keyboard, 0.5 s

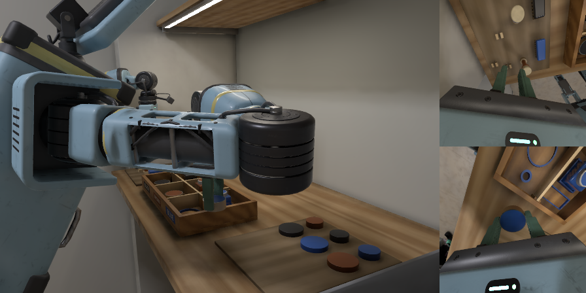R -22 264 721, -1 100 0, 34 1 94, 50. L -276 203 1299, 0 100 0, -3 0 -100, 24. Base. Camera 358, -1 19 98, 100 4 0

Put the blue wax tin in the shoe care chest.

R> a57 r1 w94 x10
